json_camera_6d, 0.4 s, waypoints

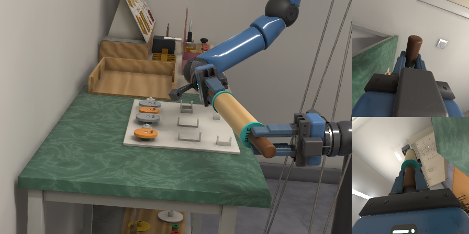R 105 -49 1387, 21 34 -91, 18 91 38, 27. L 163 47 1132, -100 2 -7, 1 -93 -36, 27. Base. Camera 476, 9 -96 -27
{"right": {"position": [0.105, -0.049, 1.387], "rotation": [-0.960, 0.246, -0.132, 0.180, 0.907, 0.382], "gripper": 0.027}, "left": {"position": [0.163, 0.047, 1.132], "rotation": [0.073, 0.359, -0.931, 0.008, -0.933, -0.359], "gripper": 0.027}, "base": [0.000, 0.000, 0.000]}

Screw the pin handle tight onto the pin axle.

{"right": {"position": [0.105, -0.049, 1.387], "rotation": [-0.961, 0.241, -0.136, 0.173, 0.908, 0.381], "gripper": 0.037}, "left": {"position": [0.163, 0.046, 1.133], "rotation": [0.070, 0.373, -0.925, 0.014, -0.928, -0.373], "gripper": 0.000}, "base": [0.000, 0.000, 0.000]}
